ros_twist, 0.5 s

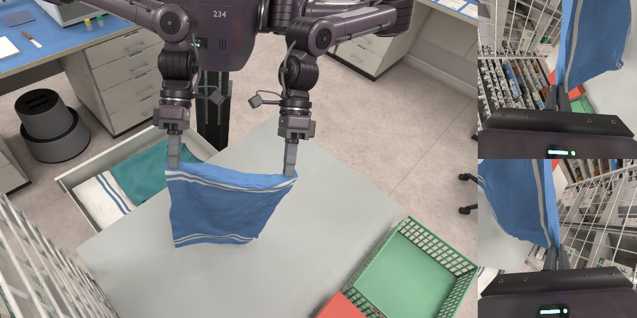R 593 -32 1281, 71 0 -71, 71 0 71, 4. L 594 219 1279, 71 -1 -71, -71 0 -71, 4. Base. Camera 985 83 1816, -61 4 -79, -3 100 7

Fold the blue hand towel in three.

right_twist: {linear: {x: -0.001, y: 0.000, z: 0.053}, angular: {x: 0.00, y: 0.00, z: 0.00}}
right_gripper: {position: 0.000}
left_twist: {linear: {x: -0.001, y: 0.000, z: 0.054}, angular: {x: 0.00, y: 0.00, z: 0.00}}
left_gripper: {position: 0.000}
cmd_vel: {linear: {x: 0.000, y: 0.000}, angular: {z: 0.000}}
